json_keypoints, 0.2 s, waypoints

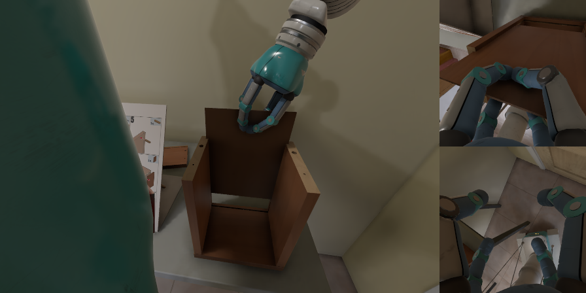R 468 -266 337, 52 24 -82, -74 -35 -57, 70, tips 0 -42 123, 42 0 124, 0 42 123, -42 0 123. L 312 271 256, -35 23 -91, 94 12 -33, 0, tips 0 7 121, 8 0 122, 0 -7 122, -7 0 122. Base. Head 57 32. Camera 125 75 376, 46 71 -53, 84 -54 0
{"right": {"points": [405.6, -295.2, 434.7, 501.5, -250.1, 362.5, 434.6, -281.8, 310.6], "thumb": [0.0, -41.8, 123.3], "index": [42.0, 0.0, 123.6], "middle": [0.0, 42.0, 123.2], "ring": [-42.1, 0.0, 123.1]}, "left": {"points": [354.4, 243.1, 365.0, 321.8, 271.8, 252.7, 302.9, 269.4, 259.4], "thumb": [0.0, 6.7, 120.8], "index": [7.7, 0.0, 122.5], "middle": [0.0, -7.0, 122.4], "ring": [-7.1, 0.0, 121.9]}, "base": [0.0, 0.0, 0.000], "head": [0.997, 0.558]}

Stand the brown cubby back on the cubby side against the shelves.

{"right": {"points": [405.4, -295.2, 434.8, 501.3, -250.2, 362.6, 434.5, -281.9, 310.6], "thumb": [0.0, -41.6, 123.3], "index": [42.4, 0.0, 123.5], "middle": [0.0, 41.7, 123.2], "ring": [-42.4, 0.0, 123.1]}, "left": {"points": [353.5, 242.0, 336.7, 321.3, 271.6, 224.6, 302.5, 269.1, 231.1], "thumb": [-1.0, -18.3, 99.8], "index": [-24.3, -10.0, 92.5], "middle": [-2.0, 25.0, 94.9], "ring": [23.9, -8.0, 95.9]}, "base": [0.1, 0.0, 0.000], "head": [0.997, 0.559]}
